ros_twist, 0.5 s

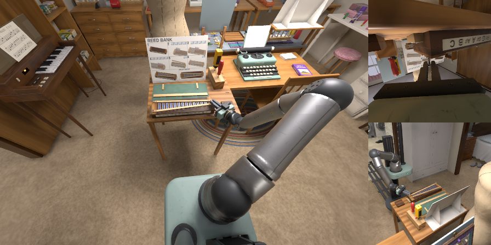R 562 -92 837, 87 49 -9, -49 87 1, 8. Camera 4 143 1448, 57 -6 -82, -10 -100 0

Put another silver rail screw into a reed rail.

twist: {linear: {x: -0.001, y: 0.000, z: -0.013}, angular: {x: 0.00, y: 0.00, z: 0.00}}
gripper: {position: 0.000}
